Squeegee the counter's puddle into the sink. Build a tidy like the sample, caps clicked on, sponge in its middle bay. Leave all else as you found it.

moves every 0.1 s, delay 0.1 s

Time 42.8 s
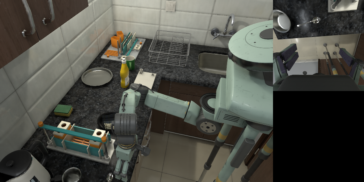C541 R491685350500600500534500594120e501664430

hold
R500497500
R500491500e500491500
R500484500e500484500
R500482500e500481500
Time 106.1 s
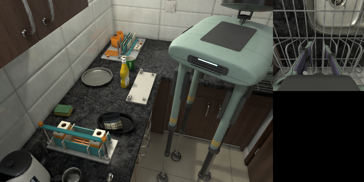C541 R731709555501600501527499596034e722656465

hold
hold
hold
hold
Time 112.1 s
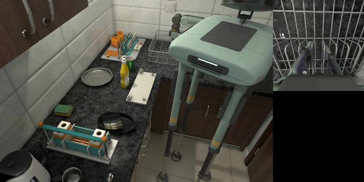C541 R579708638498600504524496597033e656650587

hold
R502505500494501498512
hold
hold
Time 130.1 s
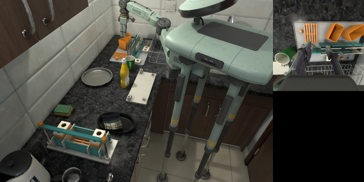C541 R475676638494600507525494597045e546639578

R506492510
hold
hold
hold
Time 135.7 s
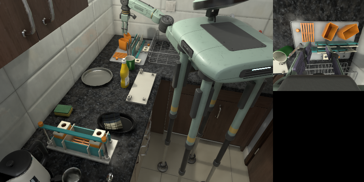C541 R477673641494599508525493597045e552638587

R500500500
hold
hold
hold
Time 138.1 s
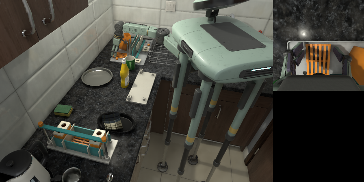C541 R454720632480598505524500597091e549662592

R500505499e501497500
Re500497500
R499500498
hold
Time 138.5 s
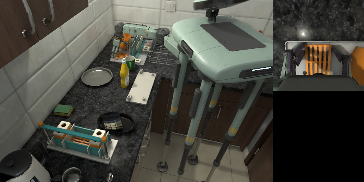C541 R454722632480598505524500597090e549663592

R500502500
hold
R501502501
R500502501
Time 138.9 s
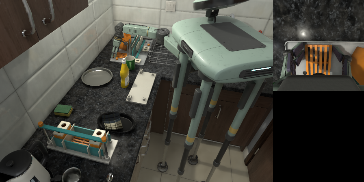C541 R454722632480598505524500597091e549663592

R500502501
hold
hold
hold
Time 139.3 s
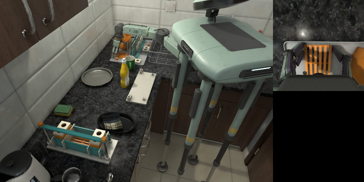C541 R454723632480598505524500597091e549664592

R500500499500500500487
hold
hold
hold
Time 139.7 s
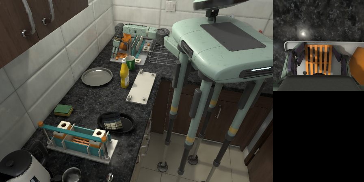C541 R454723632480598505524500597083e549663592

hold
hold
R500499500
R500496500
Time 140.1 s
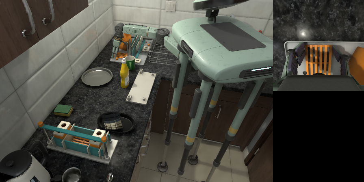C541 R454723632480598505524500597083e549663592

R500485500
R500472500
R500456500
R499444500e493471491
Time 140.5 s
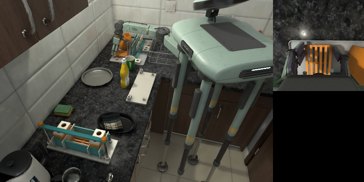C541 R454715632479598505524500597083e549661592

R500438500
R500435499
R502436498
R504437495500499499500
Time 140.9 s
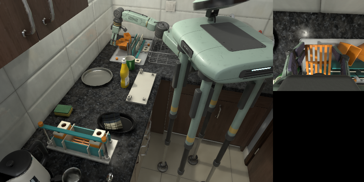C541 R454690632479598505524500597083e545650588

R515444487500495499500e509471494
R527455478500491500500e535472510
R538475471500487500500e559480521
R542495467499485500500
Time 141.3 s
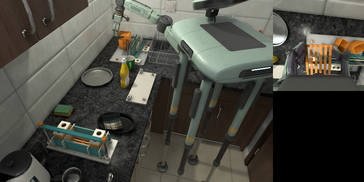C541 R461668625479598504515499599083e549638585

R544509462499484499500
R546515459498483499500e559506517
R546520455498482499500e558509513
R543521453498481499500e551510509
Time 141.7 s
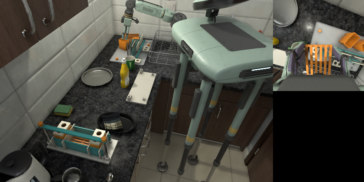C541 R482672607479598499489499599083e580637595

R538521450499481499500e542511506
R536521446499480499500e537512504
R532521445499480500500e529513503
R528521444498480500500e522514503
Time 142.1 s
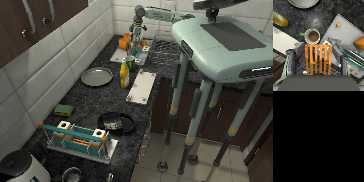C541 R496680587480598494463499593083e596641596

R525521440498480499500e515514503
R522521440499480499500e507513503
R518521439499480499500e498510503
R515521438499480500500e492510504
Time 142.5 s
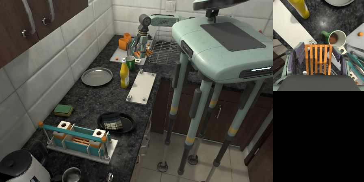C541 R504688566483598489442499581083e600645597

R511521437499480500500e483508504
R508521436499480500500e474506503
R504520436499481499500e464504503
R500520435499481499500e454502501
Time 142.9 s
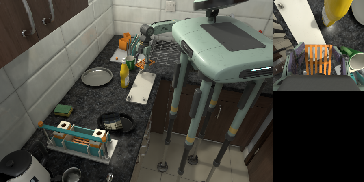C541 R508696541487598485422499562083e593647598

R496519436499482500500e446500496
R493518437499482500500e441500492
R492517440499484500500e440499487
R492515446499485500500e444499483
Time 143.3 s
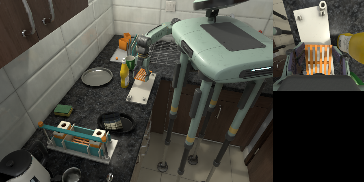C541 R506703515492598482408500540083e571647597

R493512455499488500500e454499484
R495508468499492500500
R497505482499495501500
hold
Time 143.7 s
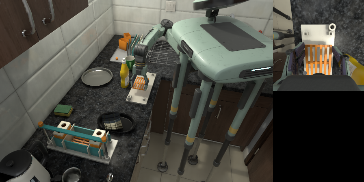C541 R503708498495598480403500525083e550647589

hold
hold
R502505507
R504512515500501500500
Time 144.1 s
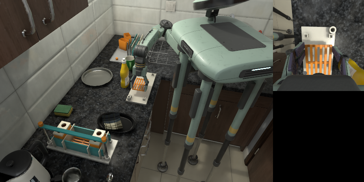C541 R503708498495598480403500525083e550647589

R507517522499501500500
R508519525499501500500
R506518521
R505516515500501500500
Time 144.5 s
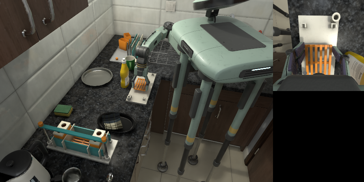C541 R506715507494598479403500526083e558652594

R502512507e508501503
R501510503e503500501
hold
hold
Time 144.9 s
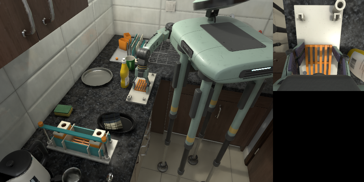C541 R507720510494598479404500527083e563655596

hold
R500501500500500501510
R500501500500500501509
R500500500500500500500
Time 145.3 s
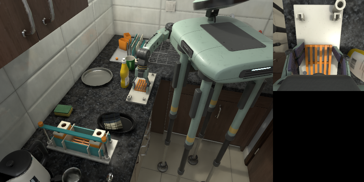C541 R507720510494598479404500527087e563655596

R500500500
hold
hold
R500499500
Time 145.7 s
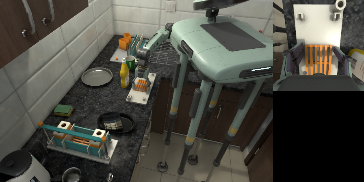C541 R507720510494598479404500527092e563655596

R500494500
R500489500
R500486500
R500485500
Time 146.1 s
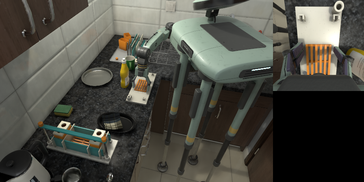C541 R507718510494598479404500527092e563654596

R500490500
hold
hold
R500487502500502500460
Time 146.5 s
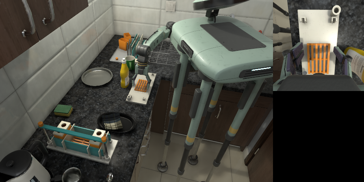C541 R507714510494598479404500527092e564653596

R501475508500505500460
R503471525500513501460e533487505
R506476542499522501460e553491508
R508483554499528501460e565494507
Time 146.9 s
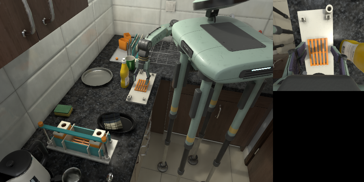C541 R508705516490597480408499539072e569650597

R509490557499531500460e565498504
R508493558499532500460e561499499
R508493560499532501466e557500495
R508493559499531501500e551499492
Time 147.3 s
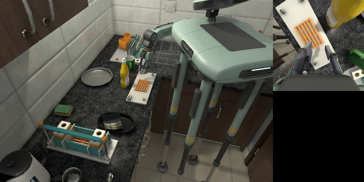C541 R511700540481597484433500574036e596648599

R507493560500532501500e543494489
R505493560500533500500e535492489
R503493558500532501500e526491489
R501493558500532501500e519491491
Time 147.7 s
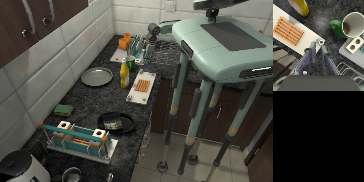C541 R514697567474596494479500598016e617647594

R499493559501532501500e512489492
R497493559501532501500e505487494
R496493558501532501500e500486495
R494492559501532501500e494485497
